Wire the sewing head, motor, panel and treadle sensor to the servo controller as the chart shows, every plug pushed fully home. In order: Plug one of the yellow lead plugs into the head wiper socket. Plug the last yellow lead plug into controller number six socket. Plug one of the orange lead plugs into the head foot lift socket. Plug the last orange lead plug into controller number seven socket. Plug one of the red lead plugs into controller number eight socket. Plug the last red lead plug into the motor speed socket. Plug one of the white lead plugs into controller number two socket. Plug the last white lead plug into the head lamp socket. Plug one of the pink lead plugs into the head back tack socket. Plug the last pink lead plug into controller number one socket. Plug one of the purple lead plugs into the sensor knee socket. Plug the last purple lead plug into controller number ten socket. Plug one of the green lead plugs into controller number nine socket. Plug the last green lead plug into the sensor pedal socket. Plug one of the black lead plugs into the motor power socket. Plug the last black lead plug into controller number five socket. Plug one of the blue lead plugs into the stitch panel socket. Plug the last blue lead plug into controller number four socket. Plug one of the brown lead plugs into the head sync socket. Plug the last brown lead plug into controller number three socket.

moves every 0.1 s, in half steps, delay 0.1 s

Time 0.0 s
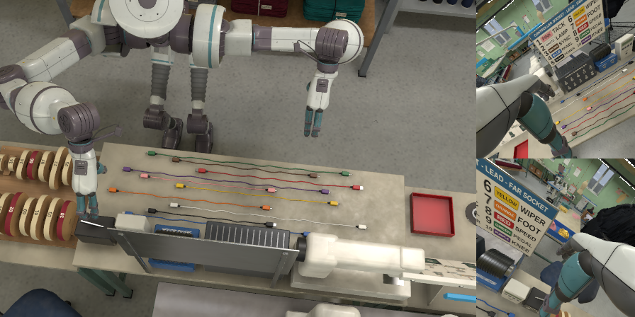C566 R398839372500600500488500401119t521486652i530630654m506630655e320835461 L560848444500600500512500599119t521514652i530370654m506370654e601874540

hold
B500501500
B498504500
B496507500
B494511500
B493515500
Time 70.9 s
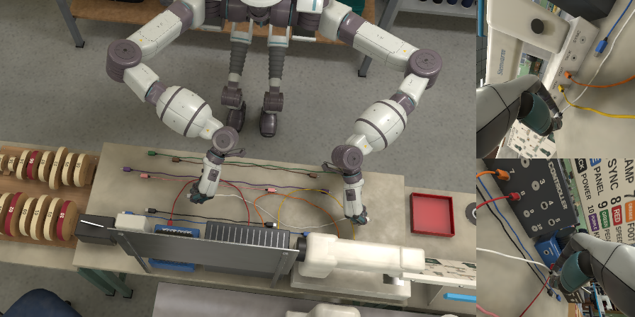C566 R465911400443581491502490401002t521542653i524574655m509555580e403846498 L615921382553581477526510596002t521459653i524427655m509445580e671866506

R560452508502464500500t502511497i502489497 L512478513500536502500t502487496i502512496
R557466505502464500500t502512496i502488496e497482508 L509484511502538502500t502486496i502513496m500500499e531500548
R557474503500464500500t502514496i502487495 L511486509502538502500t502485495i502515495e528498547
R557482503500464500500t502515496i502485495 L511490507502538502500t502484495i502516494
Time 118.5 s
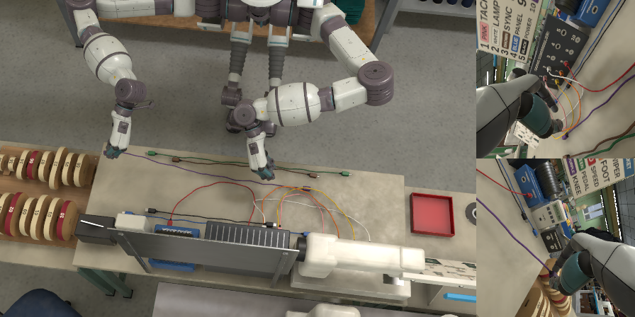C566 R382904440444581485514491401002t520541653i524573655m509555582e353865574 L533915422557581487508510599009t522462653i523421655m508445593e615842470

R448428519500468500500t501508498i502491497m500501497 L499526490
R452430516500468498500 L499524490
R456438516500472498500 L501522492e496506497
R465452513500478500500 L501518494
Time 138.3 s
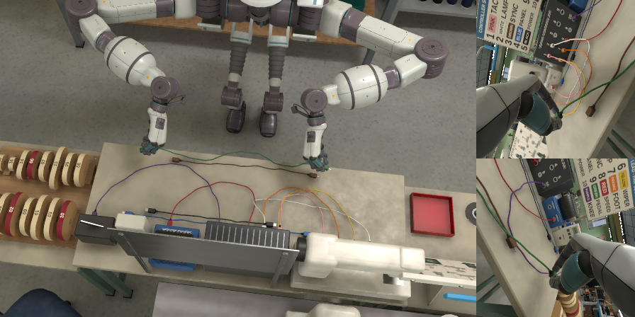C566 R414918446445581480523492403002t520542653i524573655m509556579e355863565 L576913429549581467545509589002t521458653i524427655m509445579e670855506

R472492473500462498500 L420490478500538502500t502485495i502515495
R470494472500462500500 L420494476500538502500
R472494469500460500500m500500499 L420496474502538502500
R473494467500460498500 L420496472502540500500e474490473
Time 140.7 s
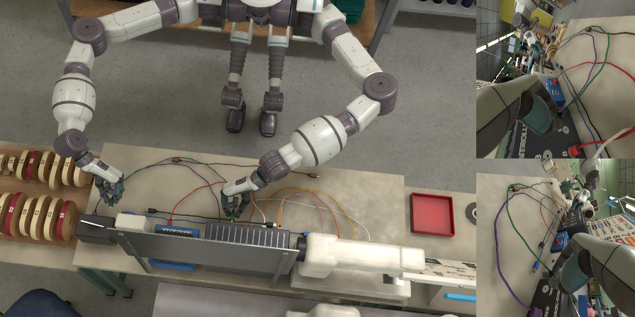C566 R388917396495582443599494484002t520542653i524574654m509556578e364869538 L498915383490582444599507493002t520458653i524427655m509444578e622857469

hold
hold
R495524495 L503524494500498502500e500510498
R490548487500502498500t501508498i501492498e506516485 L504548485501496504500t501491498i501508498e499520494
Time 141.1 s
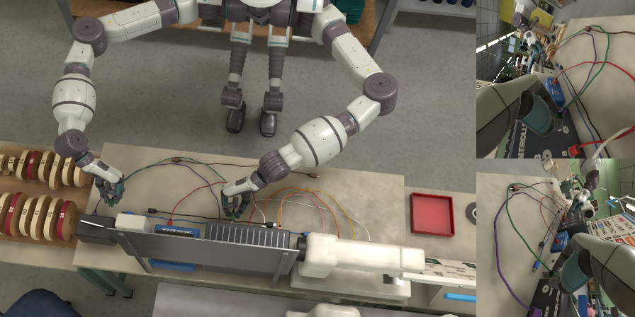C566 R388918395495582443599494484002t520542653i524574654m509556578e364870538 L498916383490582444599507493003t521458653i524427655m509444578e622857469

R490564483502502498500t501509497i501491497 L505562479501496506500t501490497i501510497e499532494
R491554481t501508498i501491498 L503552479499496506500t501491497i501509497e495528493
R494540485 L504538483e493524493
R496518484 L500518484e496516497
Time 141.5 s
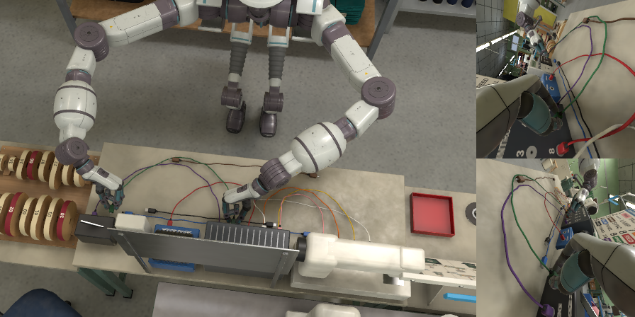C566 R387929392496583444598494483002t520542653i524574655m509556578e366874534 L499927379489582444599510496003t520458653i524427655m509444578e622863468

R499508490 L499508490e494508497
hold
hold
hold
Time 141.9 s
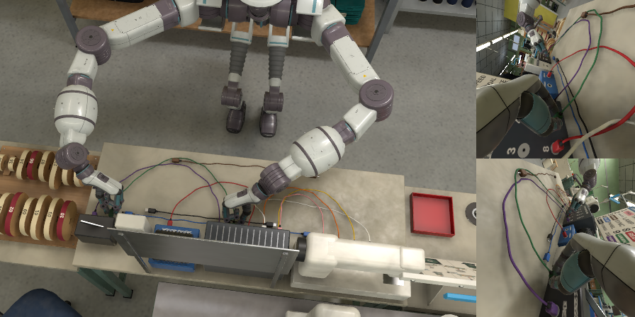C566 R386931390496583444598494483002t520542653i524573655m509556578e367874532 L499928377489582444599511496003t520458653i524427655m509444578e621864467

hold
hold
hold
R500498498499500496500 L502498498
R497498496499500494500 L501498496
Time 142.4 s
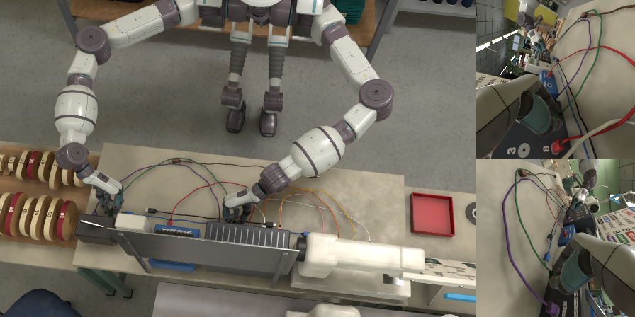C566 R386931390496583444598493483002t520542653i524573655m509556578e367874532 L499928377489582444599511496003t520458653i524427655m509444578e621864467

R497500492 L499500492
R499500490500500498500 L497500490
R498500488 L498500488
R498502488 L500502488
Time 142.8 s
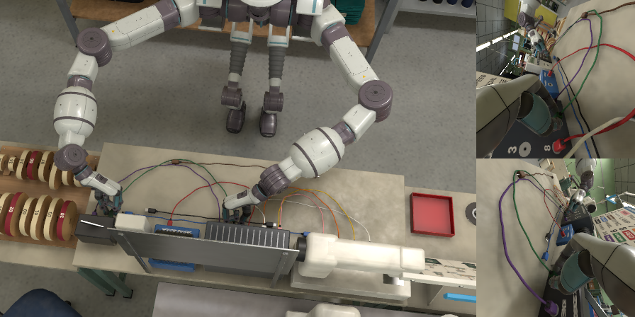C566 R386930389498583444598490483002t520542653i524573655m509556578e368876530 L498928375489582444599511496003t521458653i524427654m509444578e620865467

Rt501510497 Lt501490497i501509497
Rt501512496i502489496 Lt501488497i502511497
Rt501514496i502487496 L499504494t501486496i502513496
Rt501516495i502485494 Lt502484495i503515495
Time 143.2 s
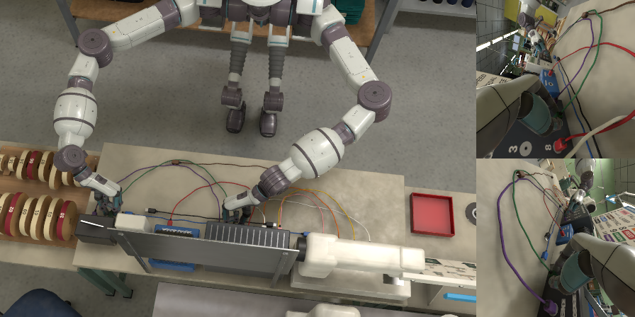C566 R386930388498583444598491483001t521542653i524573655m509556578e369876530 L498928375489582444599511496002t521458653i524427655m509444578e620866467

Rt502520494i503481493 Lt502480493i503520493
Rt502523492i504478491 L502504498t503476492i504523491
R501502494500498500500t503524491 L500506498
R500504486i504478491 L498506488
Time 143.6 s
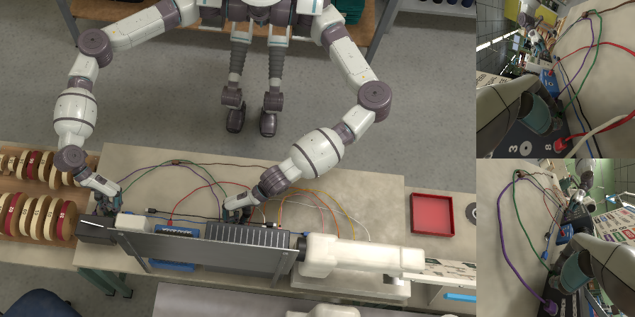C566 R386930388498583444598491483001t521543653i524572654m509556578e369876529 L498928375489582444599511496001t521457653i526427655m509444578e620866467

R499506476 L497506476t502483495i501517494
R499508474 L496508472500502498500t502482494i501519493
R497510474 L498512472t501479493i502521492
R497512476 L499514478500502500500t502476492i504523491
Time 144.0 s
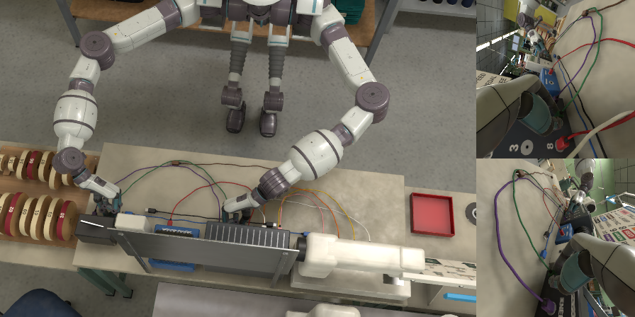C566 R385930386499583444598490484001t522543653i525573654m509556578e371877526 L498928372489582444599510495002t522457653i524427655m509444578e617868466

hold
R498510486
L499508490
Lt501482494i503518493
L499504494t500494498i501506498
L500498500t500501500i499500500
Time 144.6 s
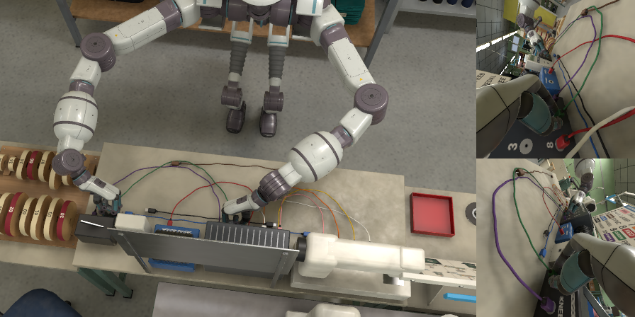C566 R385930385499583444598490484001t522543653i525572654m509556578e372877525 L498929371488582444599510494002t522457653i525427655m509444578e617869466

Li499499500
hold
Lt500500499i500499500
L500504498t500503500i500498500e500492500
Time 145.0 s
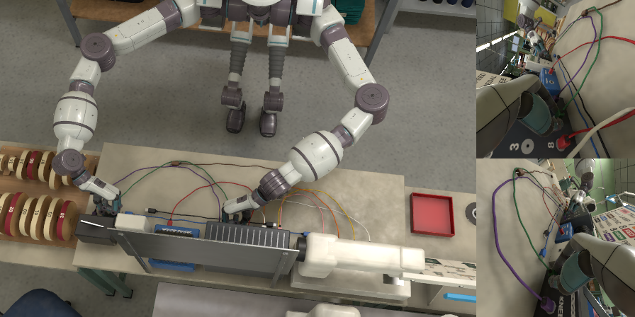C566 R385931385499583444598490484001t522543653i525572654m509556578e372877525 L498928371488582443599510494005t522459653i524425655m509444578e618869466

L501504510500502500500i500498500e508492503
L503506520500504500500e515492506
L502506514m500501505e513496506
Li500499500m500500506
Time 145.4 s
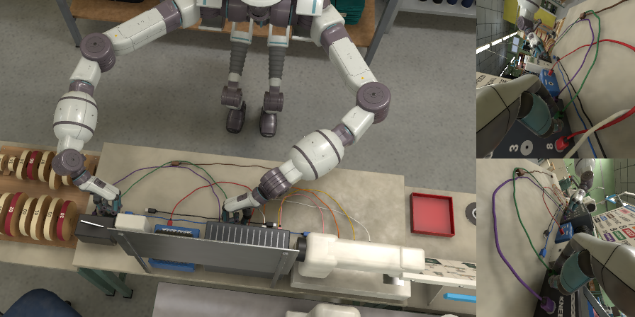C566 R385930385499583444598491484001t522543653i525572654m509556578e372877525 L499928375487581443599510493008t522462653i524423655m509444578e620867467

Lm500501505
L497506496500500500500m500501508
Li499499500m500500505
L499504496m500499504
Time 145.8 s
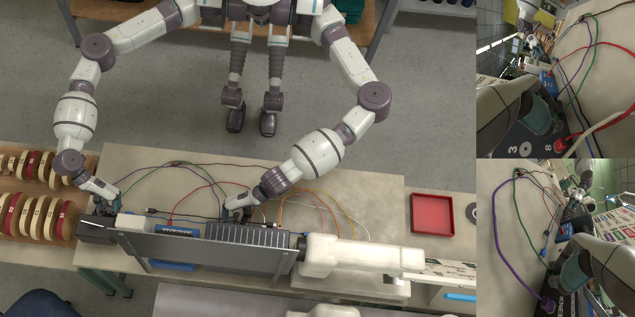C566 R385931385499583444598490484001t522543653i525572654m509556578e372877525 L498928375487581443599510492008t522462653i524422655m509446587e620867467

Lm500500503
Lm500500503
L499506494
L499508492m500500502
hold
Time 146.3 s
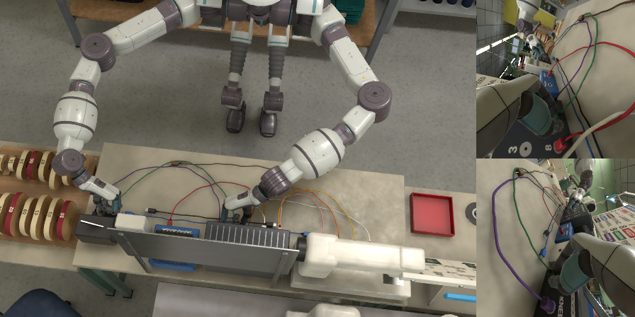C566 R385931385499583444598490484001t522543653i525572654m509556578e372877525 L498928374487581443599510492009t522462653i523421655m509445592e620868467

hold
hold
Lt500497500i501504500
Lt500495500i501506500
Lt500495500
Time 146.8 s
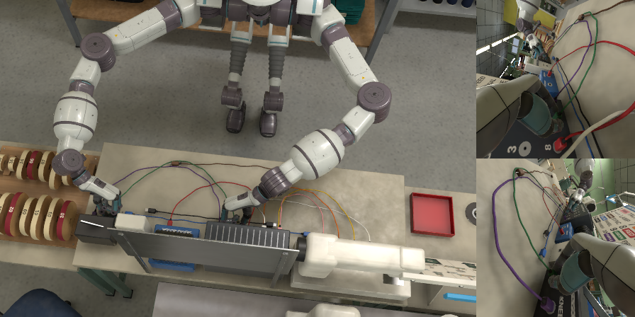C566 R385931385499583444598490484001t522543653i525572654m509556578e372877525 L498929374487581443599510492004t522459653i524425655m509445593e620868467

Lt500495500i501506500
Lt500496498i501505498m500501499
Lt501490497i502511496m500501496
Lt501485495i502515494
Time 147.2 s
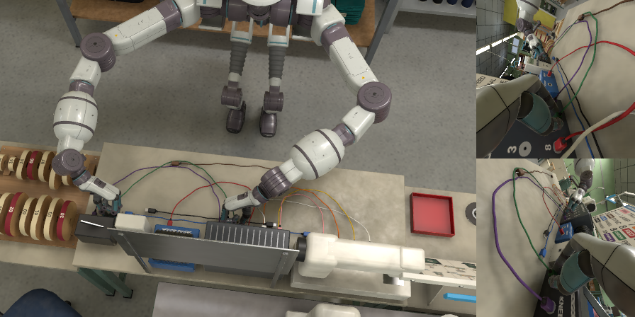C566 R385931385499583444598490484001t522543653i525572654m509556578e372877525 L498929374487581443599510492002t522459653i524427655m509446591e620868467

Lm500500496
Lt502485495m500500496
Lm500500496
Lm500500496
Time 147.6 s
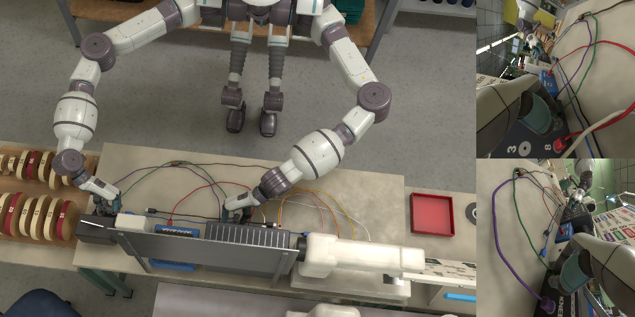C566 R385931385499583444598490484001t522543653i525572654m509556578e372877525 L498929374487581443599510492001t521458653i524427655m509446586e620868467

hold
Lm500500496
Lt503479493i504520492m500500496
L499504494t503475491i504525490
L499502490t503474491i504525490m500499498
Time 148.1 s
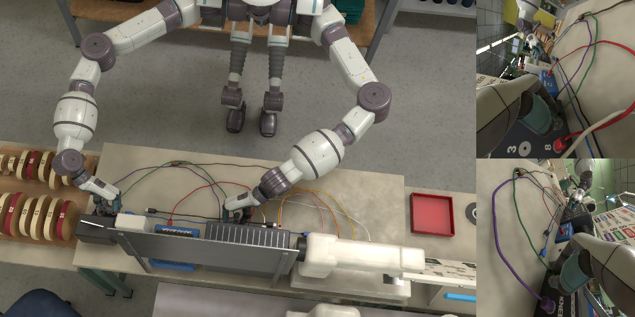C566 R385931385499583444598490484001t522543653i525572654m509556578e372877525 L498929374487581443599510493001t521458653i525428655m509446581e619868466

L498502482500502500500m500498498
L499504478
L503508479
L504512481
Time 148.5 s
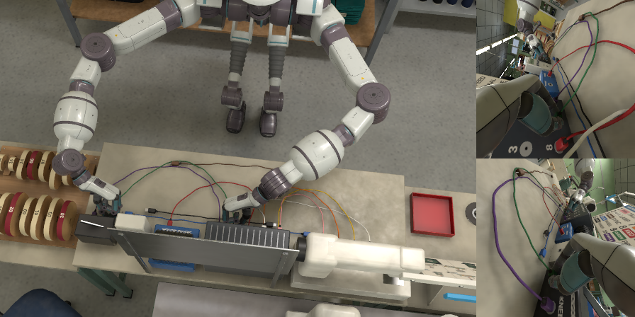C566 R385930385499583444598490484001t522543653i525572654m509556578e372877525 L498928373487582444599510491001t524458653i524428654m509444579e619869466

L502514482
L498514484
L494508489
L494506487
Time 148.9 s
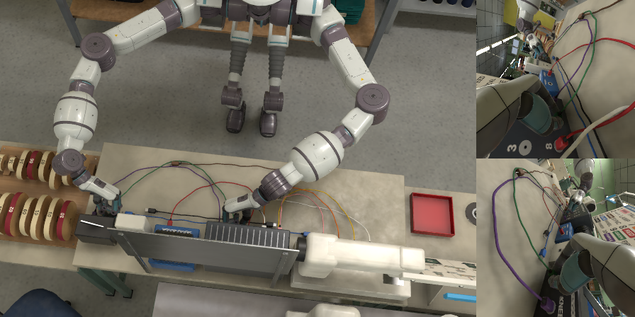C566 R385930385499583444598491484001t522543653i525572654m509556578e372877525 L498929373487581443599510491001t523457653i524428655m509444579e618870466

L497510480
L501512478
hold
L501512480500500500500
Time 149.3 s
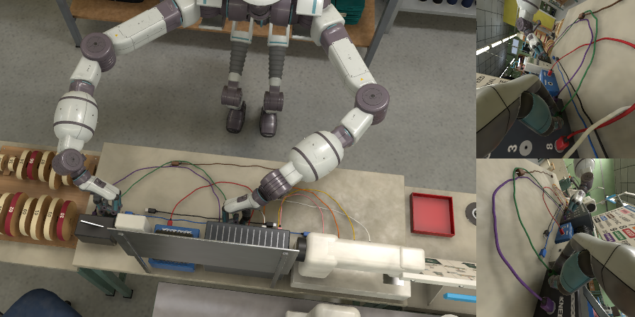C566 R385930385499583444598491484001t522543653i525572654m509556578e372877525 L498928372487581444599510491001t524458653i524428654m509444578e618870466

hold
L499514480
R498508488t501513496i502488496 L500512484t500485495i502514495
R499504496t500501500i500499500 L499508490t500499500i500501500
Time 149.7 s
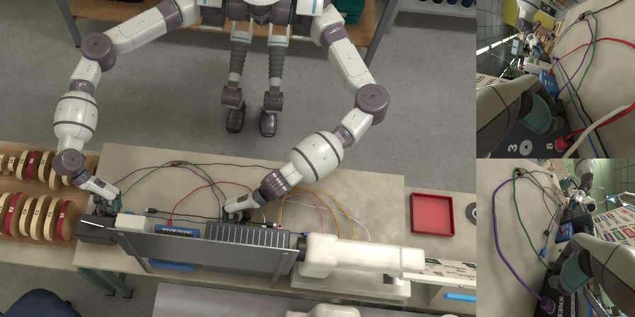C566 R385930385499583444598491484001t522543653i525572654m509556578e372877525 L498928372486582444599510491002t524458653i524428654m509444578e618871466

R500502500t500499500i500501500 L499504496t500501500i500499500
hold
Rt500500499 Lt500500499
Rt500499500i500501500 Lt500501500i500500499
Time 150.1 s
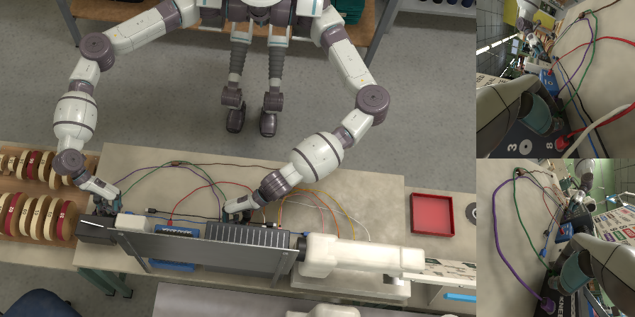C566 R385931385499583444598491484004t522540653i525574654m509556578e371877526 L498929372487581444599510491005t524460653i524426655m509444578e619870466

R501492504t500499500 L503494504t500502500i500498500
R500478516 L504480516t500502500e513480506
R502460532500502500500e477474537 L508460531500498500500i499498500e524456515
R509444551500506500500m500500501 L513440551500494500500i500499500e531432520
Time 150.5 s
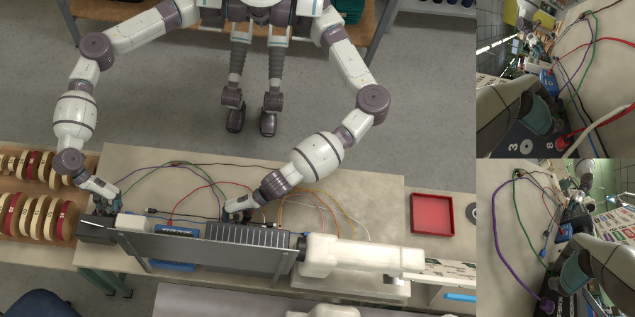C566 R385928387499583444598491484006t522539653i525575655m509556578e369874530 L498927373487581444599510492008t524462653i524424655m509444578e621866467

R516438562500514500500t500499500i499501500m500499507 L520432560500486500500t499500500i500499500m500499504
R525450567500522500500i499502500m500498509 L523442566500476500500i500499500m500502508e536420532
R532468558500530500500i499502500m500499509 L524458559502470500500t498500500m500504508e534448528
R537482539500534500500m500501505 L524472541502464500500m499501507e525474519
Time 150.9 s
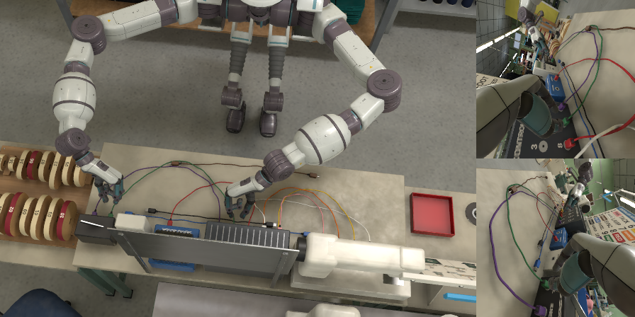C566 R390916401489582444594491468006t522539653i524577655m509554587e361867547 L503913387495581442599511506008t523462653i524422655m509446586e629851473

R539492521502536500500t500499500i500501500m500501504 L523482521502462500500i500499500m499498505e513488510
R538494509500536498500 L519482510500460500500m500498504e501486504
R535498505500538498500m500500503 L517486508500460500500
R535498503500538500500 L515486506500462500500m500500502
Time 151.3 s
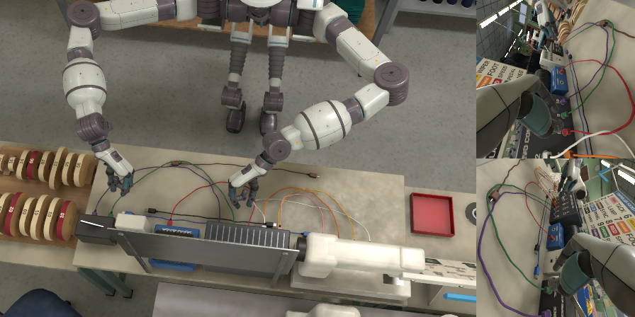C566 R396915404477582448585491448008t522538653i524578655m509555591e359860552 L508910391509582443595511530009t522462653i524422655m509445591e630849475

R536496499500536500500m500500502 L516488502500462500500m500501502
R536500495500536500500e510486481 L518490498500462498500
R535502491498538500500e509504475 L516492498500462498500
R533502490498540500500e511516464 L516492496500462498500
